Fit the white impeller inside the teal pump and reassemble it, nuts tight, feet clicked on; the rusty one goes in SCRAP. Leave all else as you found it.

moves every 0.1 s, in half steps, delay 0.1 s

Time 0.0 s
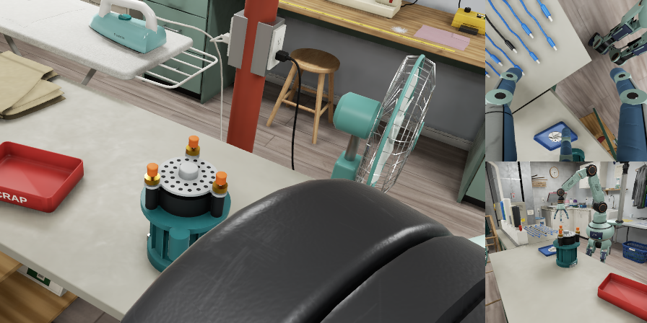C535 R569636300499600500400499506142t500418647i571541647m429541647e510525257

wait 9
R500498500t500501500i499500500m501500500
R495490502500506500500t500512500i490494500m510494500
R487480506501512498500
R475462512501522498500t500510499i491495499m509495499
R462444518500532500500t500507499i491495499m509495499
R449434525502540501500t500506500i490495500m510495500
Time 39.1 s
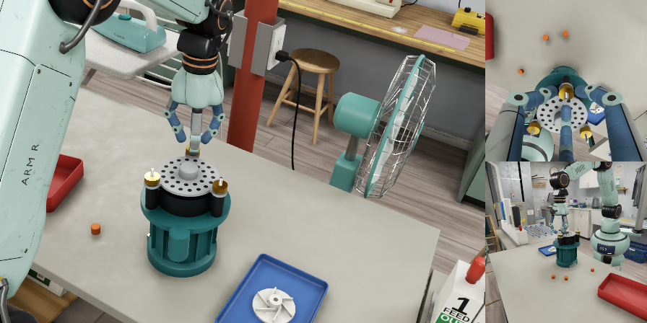C535 R493628440500600500591500459031t500476646i521512646m480511646e460532365

R500510500
R500504500
hold
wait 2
R500504500
R500508500
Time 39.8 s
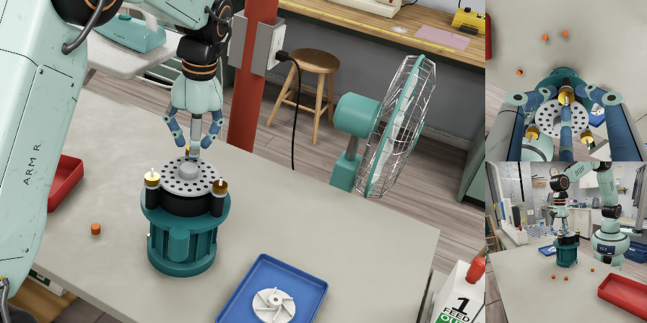C535 R493630440500600500591500459034t500475646i522512647m478512647e460533366

R500510500
R500510500
R500500500
hold
hold
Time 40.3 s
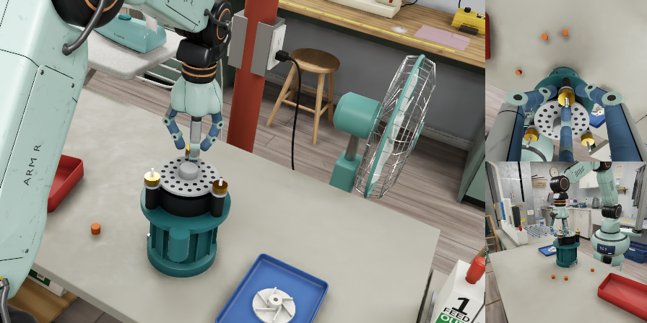C535 R493631439500600500591499459034t500475646i522512647m479512646e461533366

hold
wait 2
R500498500
R500496500
hold
hold
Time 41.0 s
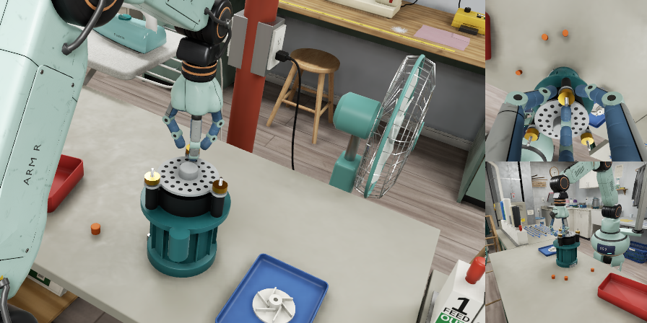C535 R493630440500600500591500459034t500475646i522512647m478512647e460533366

hold
R500500500500498500500t500504501i495498500m505497500
R500500500500494500500
R500500500500490500500t500505500i495497500m505497500
R500500500500482500500t500506500i495497500m505497500
R500500500500444500500t500506500i495497500m501500500
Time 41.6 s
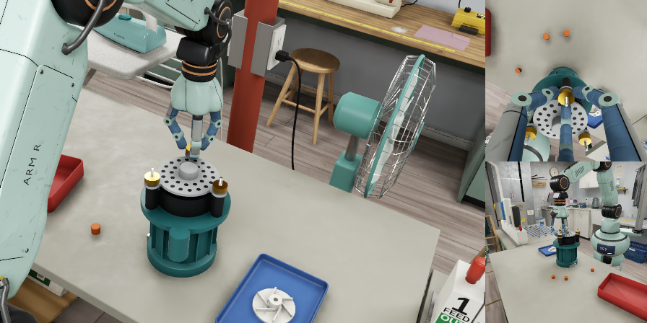C535 R493630440500600500593500462025t500479647i518510647m482510647e460533366

R500500500500404500500t500501500i498498499m503499499
R500500500500384500500t500504497i493495496m509496496
R500500500500380500500t500508495i489492493m514494493
R500500500498380499500t500510495i487491492m515493492
R500500500499380497500
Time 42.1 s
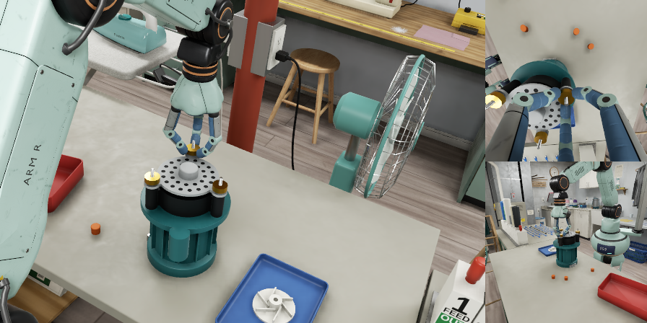C535 R493630439500600500585500553021t500482646i516510647m483509647e461533366

R499500502500382500500m514494493
R500498500500380500500
R500500500500380500500i488492494
R498500499501380498500
R498498499501382498500
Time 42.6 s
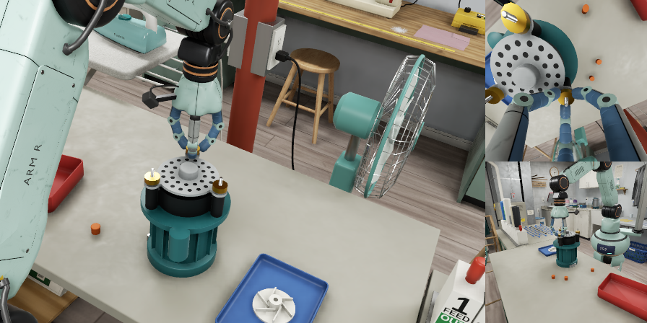C535 R493630440500600500490500599020t500482646i515510646m483508647e461533366

R498500499499382497500
R500500500498380499500
R500500500498378499500i488491493m515496493
R498500499500382500500
R498500499501382498500
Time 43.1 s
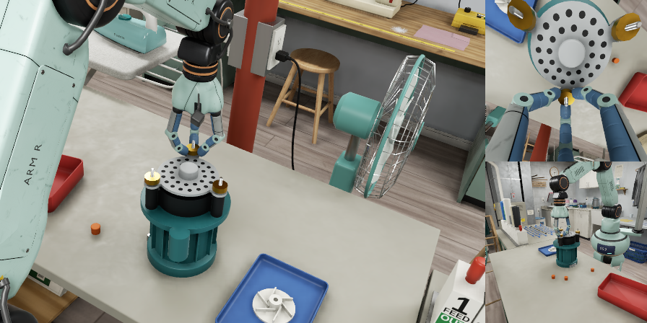C535 R493630440500600500406500534020t500482646i516509647m484509647e461533366

R500500500501382498500
R500500500498380499500
R500500500498380499500
R500500500501388498500
R501500498500430500500
